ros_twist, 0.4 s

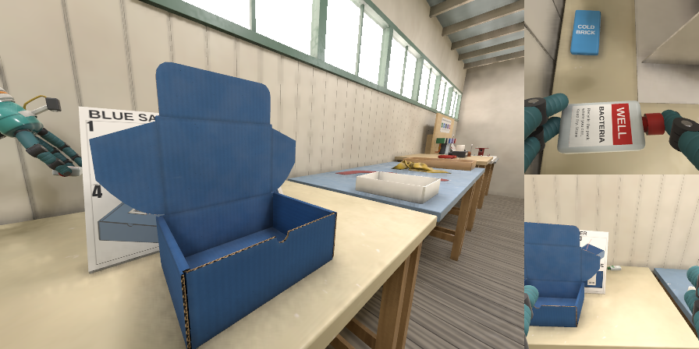R 350 -319 1112, 77 64 -7, 64 -76 13, 126, tips 0 -75 146, 12 74 147, -12 74 147. L 566 489 943, 37 -43 -82, -76 -65 0, 83, tips 0 52 145, 12 -46 147, -12 -51 146. Base. Camera 192 9 998, 98 9 -17, 9 -100 0

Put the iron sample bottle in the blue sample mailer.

right_twist: {linear: {x: 0.000, y: 0.000, z: 0.000}, angular: {x: 0.00, y: 0.00, z: 0.00}}
right_gripper: {position: 0.126}
right_thumb: {thumb_x: 0.000, thumb_y: 0.000, thumb_z: 0.000}
right_index: {index_x: 0.000, index_y: 0.000, index_z: 0.000}
right_middle: {middle_x: 0.000, middle_y: 0.000, middle_z: 0.000}
left_twist: {linear: {x: 0.000, y: 0.000, z: 0.000}, angular: {x: 0.00, y: 0.00, z: 0.00}}
left_gripper: {position: 0.068}
left_thumb: {thumb_x: 0.000, thumb_y: -0.004, thumb_z: 0.000}
left_index: {index_x: 0.000, index_y: 0.000, index_z: 0.000}
left_middle: {middle_x: 0.000, middle_y: 0.004, middle_z: -0.001}
cmd_vel: {linear: {x: 0.038, y: -0.124}, angular: {z: 0.374}}
